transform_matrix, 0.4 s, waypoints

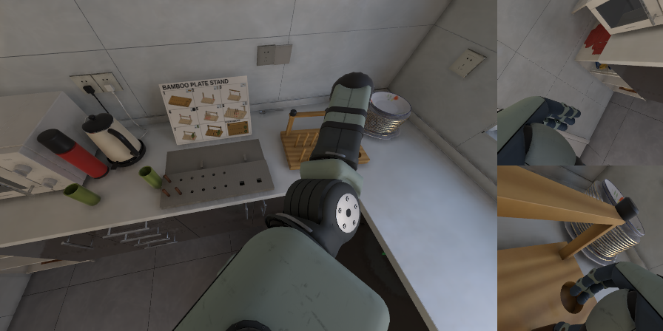R 146 -805 896, 1 1 -100, -37 -93 -1, 32, tips 12 17 104, 20 62 105, 6 62 105, -8 34 55. L 410 458 1153, 1 0 -100, -82 -58 0, 81, tips 13 10 103, 18 -89 104, 3 -89 105, -11 -90 102. Base. Head -48 56. Camera 99 -49 1501, 37 -41 -83, -74 -67 0
right matrix: 0.929 -0.369 0.009 0.146 -0.369 -0.929 0.005 -0.805 0.006 -0.008 -1.000 0.896; gripper: 0.032; thumb: 0.012 0.017 0.104; index: 0.020 0.062 0.105; middle: 0.006 0.062 0.105; ring: -0.008 0.034 0.055
left matrix: 0.578 -0.816 0.005 0.410 -0.816 -0.578 0.000 0.458 0.003 -0.004 -1.000 1.153; gripper: 0.081; thumb: 0.013 0.010 0.103; index: 0.018 -0.089 0.104; middle: 0.003 -0.089 0.105; ring: -0.011 -0.090 0.102
base: 0.000 0.000 0.000
head: -0.837 0.986

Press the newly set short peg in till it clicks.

right matrix: 0.935 -0.355 0.002 0.151 -0.355 -0.935 0.001 -0.799 0.002 -0.001 -1.000 0.937; gripper: 0.030; thumb: 0.013 0.019 0.104; index: 0.020 0.060 0.105; middle: 0.006 0.061 0.105
left matrix: 0.578 -0.816 0.005 0.411 -0.816 -0.578 0.003 0.454 0.000 -0.006 -1.000 1.155
head: -0.835 0.986
